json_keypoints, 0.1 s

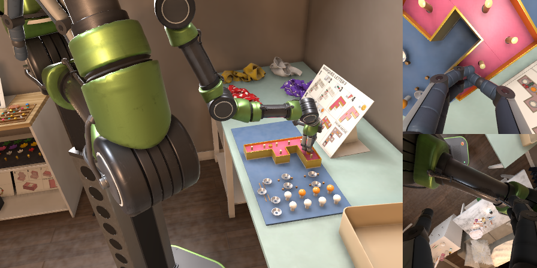R 232 -344 1600, 0 0 -100, 100 0 0, 126, tips 0 -75 146, 12 74 147, -12 74 147. L 468 537 866, -2 -4 -100, 27 96 -5, 0, tips 0 3 143, 12 0 145, -12 2 144. Base. Camera 624 -627 1736, -42 71 -56, 89 45 -9
{"right": {"points": [232.7, -343.8, 1719.7, 159.3, -343.7, 1599.9, 305.4, -343.7, 1599.5], "thumb": [0.0, -74.8, 145.6], "index": [11.5, 73.6, 146.7], "middle": [-11.5, 73.6, 146.7]}, "left": {"points": [470.5, 541.5, 985.7, 470.4, 546.2, 865.4, 465.0, 527.0, 866.3], "thumb": [0.0, 3.3, 142.6], "index": [11.5, -0.5, 145.5], "middle": [-11.5, 1.8, 144.1]}, "base": [0.0, 0.0, 0.000]}

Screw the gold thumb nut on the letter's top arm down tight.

{"right": {"points": [234.2, -343.0, 1719.6, 160.8, -343.0, 1599.8, 306.9, -343.0, 1599.4]}, "left": {"points": [472.1, 538.6, 982.8, 476.3, 543.6, 862.6, 462.8, 528.2, 863.2], "thumb": [0.0, -6.1, 138.1], "index": [11.5, 7.9, 141.6], "middle": [-11.5, 8.1, 141.6]}, "base": [0.0, -0.1, 0.000]}
